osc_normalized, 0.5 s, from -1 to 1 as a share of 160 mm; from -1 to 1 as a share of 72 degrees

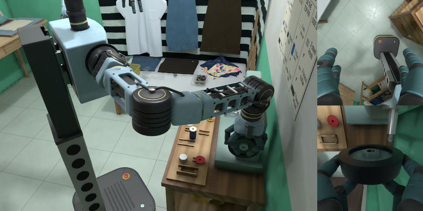R 372 -544 211, -1 1 -100, 72 -70 -1, 93, tips 18 -53 131, 19 56 131, -19 17 130, -19 -17 130. L 382 291 475, 0 0 -100, 0 -100 0, 112, tips 19 66 131, 19 -66 131, -19 -66 131, -19 66 131. Base. Camera -116 -927 819, 36 72 -59, 87 -48 -5

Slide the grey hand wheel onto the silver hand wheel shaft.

[0.089, -0.068, -0.004, 0.000, 0.000, 0.000, -0.40, 0.000, 0.000, 0.000, 0.000, 0.000, 0.000, 0.000, 0.000, 0.000, 0.000, 0.000, 0.000, -0.002, 0.001, 0.000, 0.000, 0.000, 0.000, -1.00, 0.000, 0.000, 0.000, 0.000, 0.000, 0.000, 0.000, 0.000, 0.000, 0.000, 0.000, 0.000, 0.000, 0.000, 0.000]
